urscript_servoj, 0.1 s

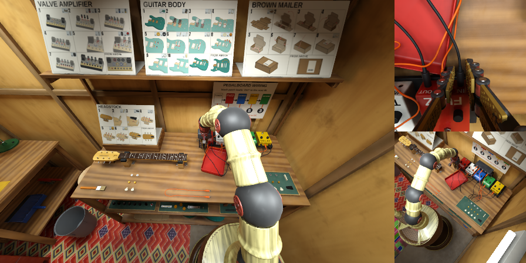R joints -5 34 23 78 -3 38 15, 727 59 68, 13 -2 -99, 13 99 0, 20. Torso joints 246. Base. Camera 61 184 900, 70 -8 -71, -11 -99 0
servoj([-0.0955, 0.6003, 0.3928, 1.3618, -0.0538, 0.6550, 0.2661])
rq_move(216)
set_torso([0.246])
set_base([0.000, 0.000, 0.0000])

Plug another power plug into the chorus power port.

servoj([-0.0968, 0.5798, 0.3861, 1.3695, -0.0559, 0.6755, 0.2769])
rq_move(208)
